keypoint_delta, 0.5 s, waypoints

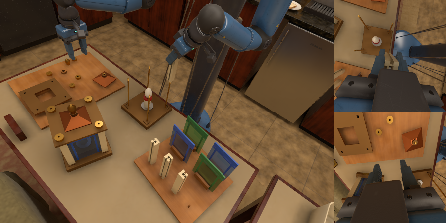R -291 543 706, 0 100 0, 66 0 75, 45. L 83 459 630, -33 88 35, 67 -5 74, 26. Base. Camera 765, 10 77 63, 99 -13 0

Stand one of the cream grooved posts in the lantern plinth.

R500500500 L501511500483502481518499519 B500500500
